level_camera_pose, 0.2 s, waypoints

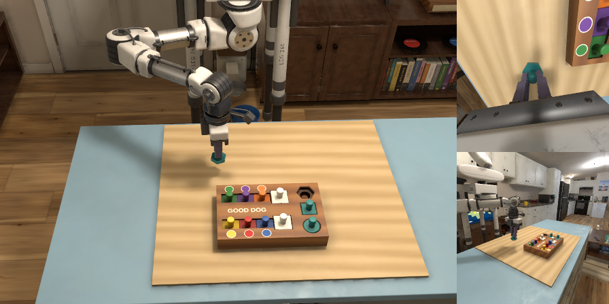R -30 995 1004, 0 100 1, 11 1 -99, 16. Base. Camera 1093, 0 71 71, 100 0 0
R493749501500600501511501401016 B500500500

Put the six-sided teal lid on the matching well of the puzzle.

R504748495500600500509500400007
